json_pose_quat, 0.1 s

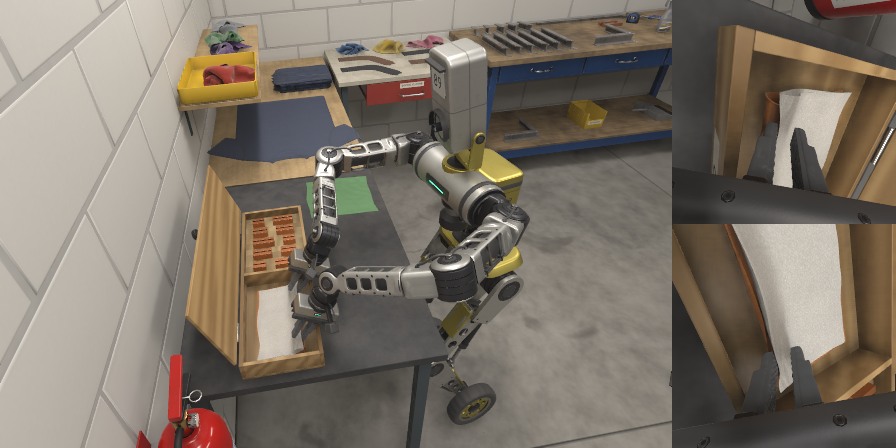R 557 -12 864, 49 -11 -87, 84 -20 50, 15. L 596 155 865, 48 -11 -87, 85 -20 50, 15. Base. Camera 720 873 1793, -25 -74 -62, -93 36 -5
{"right": {"position": [0.557, -0.012, 0.864], "rotation": [0.202, 0.758, 0.599, 0.162], "gripper": 0.015}, "left": {"position": [0.596, 0.155, 0.865], "rotation": [0.201, 0.758, 0.600, 0.159], "gripper": 0.015}, "base": [0.000, 0.000, 0.000]}

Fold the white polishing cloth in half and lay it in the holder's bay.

{"right": {"gripper": 0.016}, "left": {"position": [0.596, 0.155, 0.866], "rotation": [0.200, 0.759, 0.599, 0.160], "gripper": 0.016}}
